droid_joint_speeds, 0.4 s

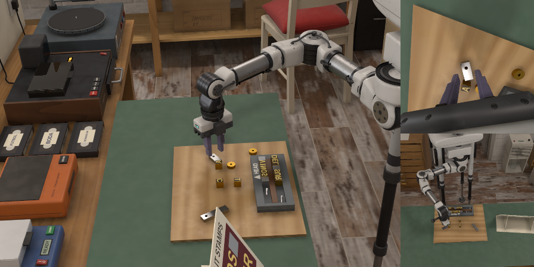R joints 81 96 -93 100 -85 87 92, 679 -266 52, -1 0 -100, -96 -30 1, 32. Torso joints 631. Base. Camera 1080 1266 1150, -19 -81 -55, -96 26 -5

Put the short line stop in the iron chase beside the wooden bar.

[0.02, -0.03, -0.04, 0.03, -0.05, -0.05, 0.02, 0.71, 0.000, 0.000, 0.000, 0.000]
